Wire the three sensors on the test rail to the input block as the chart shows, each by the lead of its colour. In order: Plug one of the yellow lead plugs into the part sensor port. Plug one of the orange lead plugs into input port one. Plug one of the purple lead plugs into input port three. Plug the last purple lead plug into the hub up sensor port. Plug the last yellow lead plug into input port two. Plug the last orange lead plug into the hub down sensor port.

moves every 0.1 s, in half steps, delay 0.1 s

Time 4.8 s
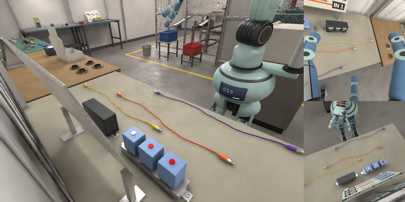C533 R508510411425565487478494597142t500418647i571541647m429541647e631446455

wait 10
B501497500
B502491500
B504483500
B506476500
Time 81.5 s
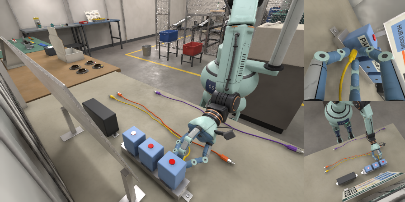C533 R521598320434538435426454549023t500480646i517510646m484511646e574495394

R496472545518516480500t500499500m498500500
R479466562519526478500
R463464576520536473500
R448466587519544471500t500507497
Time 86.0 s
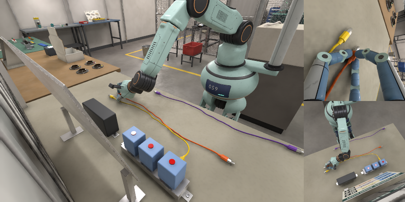C533 R455606429442556559542459581011t500486646i509505643m487509645e538504421

R500472500i502501501m502497499
R500472500t500502499m501498500
R500478500
R500484500
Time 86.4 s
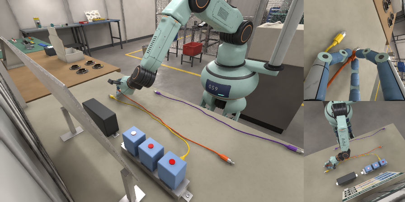C533 R455600429442556559542459581013t500486646i510506644m486510646e540500421

R500490500t500503499m503497498
hold
hold
hold
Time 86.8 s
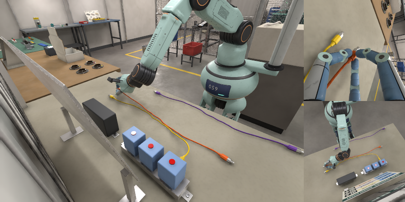C533 R455599429442556559542459581013t500486646i510506644m486510646e540499422

R504496494500494500500
R506492487500486500500
R510482477501476502500
R516476468500468500500
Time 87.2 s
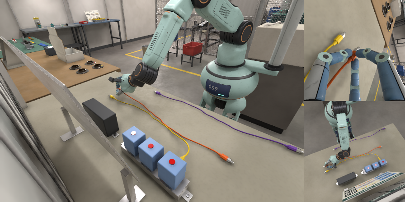C533 R456597425434555551531458585013t500486646i510506644m486510646e542495422

R520474462500460500500
R521476460500456500500
R521480455500452500500
R521484455500452500500
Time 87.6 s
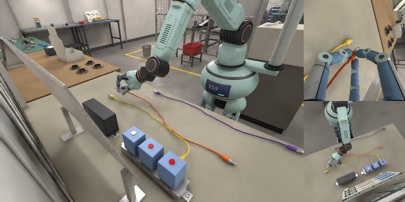C533 R460592415421555526501458591013t500486646i510506644m486510646e549485424

R521492455500454500500
R521496453500452500500
R521498453500452500500i499500500m503497499
R521498455500452500500t500503499i499499500
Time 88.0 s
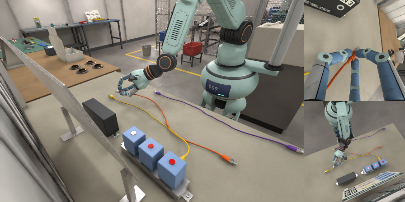C533 R465591405417555501473458587013t500486646i510506644m486510646e552480427

R519500454498452501500m504497498
R518502452498452501500t500504498m504496498
R518502452500452500500i499499499
R518506452500452500500
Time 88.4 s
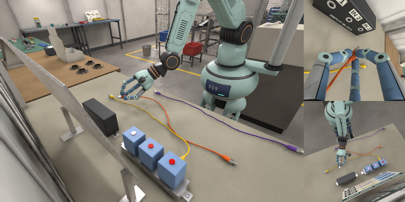C533 R470591394421555472445458572011t500487646i509505644m487510646e552478430

R516510453498452501500
R514512454498454501500
R509514456498458501500
R502516461500462500500
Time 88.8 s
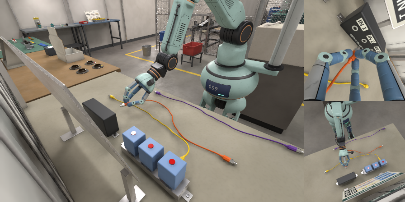C533 R474594382437555446423458548011t500487646i509504643m487510646e548480432

R492516469500470500500
R486516475500480500500
R487510484498488501500
R490506491498492501500t500502499i501501501m502496498
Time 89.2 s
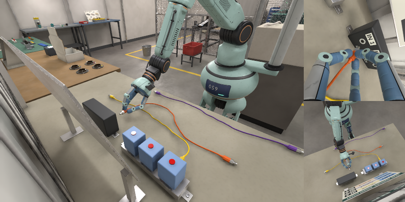C533 R472597377444555438417458537011t500487646i509504643m487510646e544485432

R494502496
Rm503496499
hold
hold
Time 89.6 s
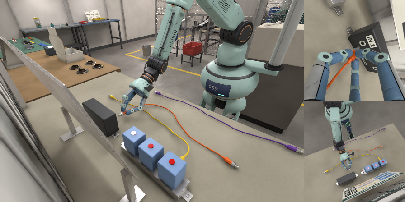C533 R471597377445555437417458536012t500486646i509505644m487510646e543486432

hold
hold
hold
hold
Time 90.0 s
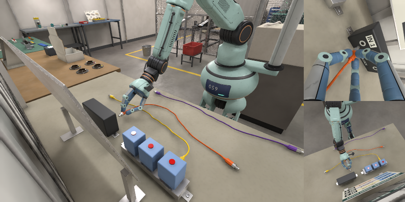C533 R471597377445555437417458536012t500486646i509505644m487510647e543486432

hold
R497500497499502498500
R495500493501504497500
R492500490502508499500
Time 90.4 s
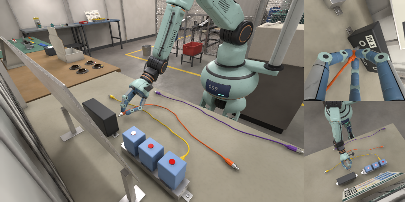C533 R471597376445555438417459537012t500486646i509505644m487510647e543486432

R489500489502510499500
R487500488501510497500
R489500487501508497500
R491500488
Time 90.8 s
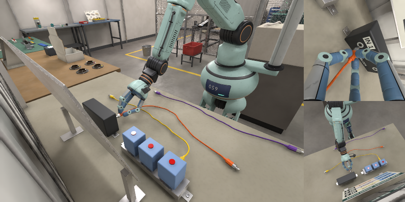C533 R468598374441557442419459542012t500486646i509505644m487510647e544486429

R493498492500502500500
R494498496
R497500497
hold
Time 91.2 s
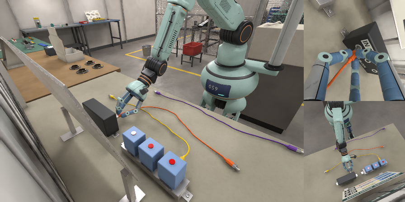C533 R467597373441557443419459543012t500486646i509505644m487510647e544487429

hold
hold
R500500500494500507500m504497497
R500502500488500513500t500504499i498499500m506496497
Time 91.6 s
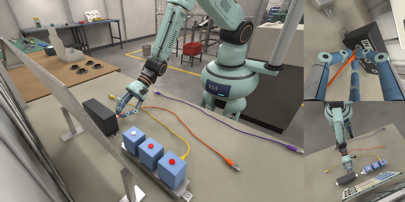C533 R467597373440555442420458544012t500486646i509505644m487510646e543487429

R501504502485502517500i498499499m506495497
R501504502484502519500
R500502500484500519500t500504498
R498502501486500514500t500506497i498499499m506494496
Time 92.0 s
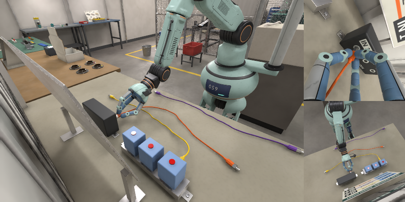C533 R467597373433540437426454549009t500487646i508504643m488510646e540493427

R498502501490500508500t500505498m505495497
R499502498m505494497
Ri500501500m504494497
Ri499500500
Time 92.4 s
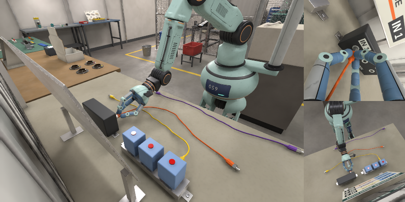C533 R467597373432535435428454551008t500487646i506504643m488510646e539495427

R497500499t500506497i499499499m506493496
Rt500508496i497498498m508492495
Rt500509496i496497498m509491495
Rt500509495i495497497m510490493
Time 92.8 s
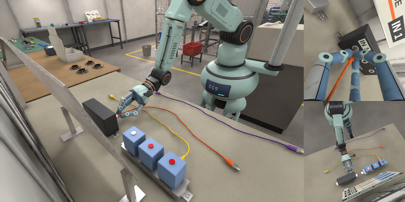C533 R467597373432535435428454551006t500487646i504503642m488510646e539495427

Rt500510495i495497497m512489493
R497500497
R496500495t500509496i497499499m510490494
R496500495t500510495i496498498m511489493
R497502497t500506498m507494496
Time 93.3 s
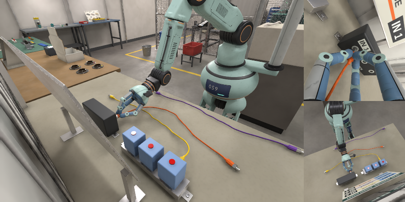C533 R466597372432534435428454551000t500491644i503502641m492505644e539495427

R497502497t500507497i495497497m509495495
Rt500500502i504502505m499501503
Rt500501502m500501503
Rt500502501i502501504m501500502
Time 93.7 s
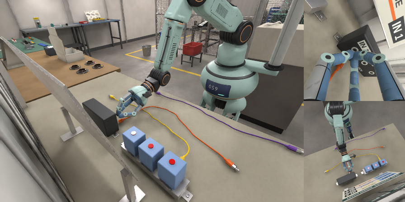C533 R466598372432534435428454551001t500490646i505503644m491505646e539496427

Rt500505500i498499501m504498500
Rt500501500i501500500m500499500
R503498501502500499500t500488500i511506500m490506500
R507496506503500497500
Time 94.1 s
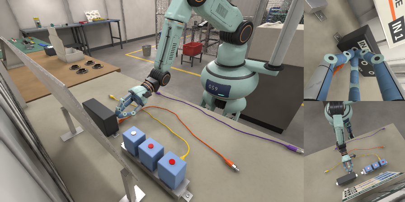C533 R466597372432535435428453551005t500490647i509505647m490505647e539495427

R511494511506500493500m492505500
R515490516509500490500
R521486520512500487500
R524484523514500486500
